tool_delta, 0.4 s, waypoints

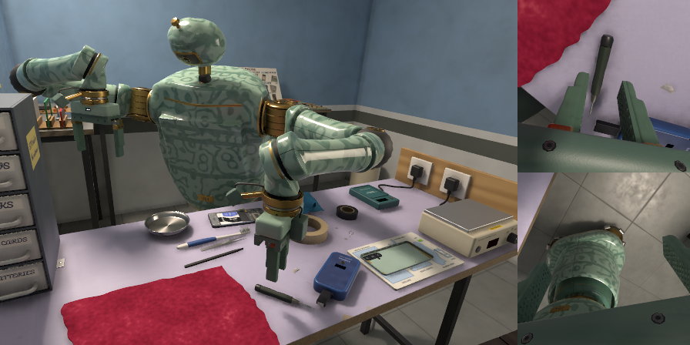R -407 244 796, -1 100 0, -96 -1 28, 110. L 51 358 479, 0 100 0, 43 0 90, 30. Base. Camera 419, 2 34 94, 100 -5 0

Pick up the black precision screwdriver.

R500500500 L473497543501499496500 B500500500
